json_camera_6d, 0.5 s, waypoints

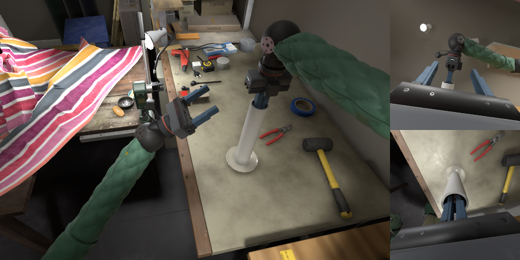R 193 -70 685, -3 65 76, 99 -9 11, 7. L 37 -82 612, 82 -50 -27, 24 74 -63, 77. Camera 761, 3 -65 -76
{"right": {"position": [0.193, -0.070, 0.685], "rotation": [-0.142, -0.751, 0.645, 0.990, -0.089, 0.114], "gripper": 0.007}, "left": {"position": [0.037, -0.082, 0.612], "rotation": [-0.517, -0.454, -0.726, 0.239, 0.737, -0.632], "gripper": 0.077}}

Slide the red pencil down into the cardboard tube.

{"right": {"position": [0.192, -0.061, 0.694], "rotation": [-0.142, -0.751, 0.645, 0.989, -0.089, 0.114], "gripper": 0.005}, "left": {"position": [0.037, -0.082, 0.612], "rotation": [-0.517, -0.454, -0.726, 0.239, 0.738, -0.631], "gripper": 0.077}}
